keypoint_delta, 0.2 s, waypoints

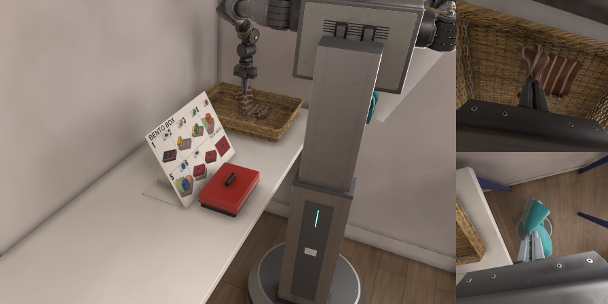R 617 713 1605, 0 100 0, 91 0 -42, 3. L 105 864 1931, 0 100 0, 91 0 -42, 4. Base. Camera 977, 1 54 84, 100 -2 0

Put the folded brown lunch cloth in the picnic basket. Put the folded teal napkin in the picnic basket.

R500500500504500498496500502 L464533517504501500496500503 B500500500
